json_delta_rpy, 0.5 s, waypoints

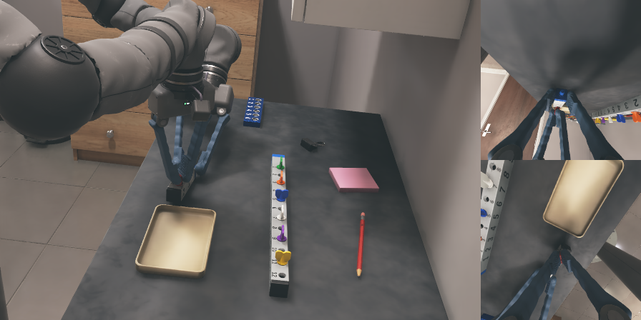R 432 7 47, 0 -1 -100, -78 -62 0, 2. L 437 86 24, -6 -71 -70, 100 -9 0, 24. Camera 587 -799 525, -6 88 -47, 99 11 8

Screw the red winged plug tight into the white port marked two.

{"right": {"position": {"x": 0.0, "y": -0.1, "z": 0.1}, "rotation": {"roll": 0.1, "pitch": 0.0, "yaw": -25.4}, "grip": 0.19}, "left": {"position": {"x": -0.1, "y": -0.3, "z": -0.2}, "rotation": {"roll": 0.1, "pitch": 0.1, "yaw": 0.1}, "grip": 0.00}}
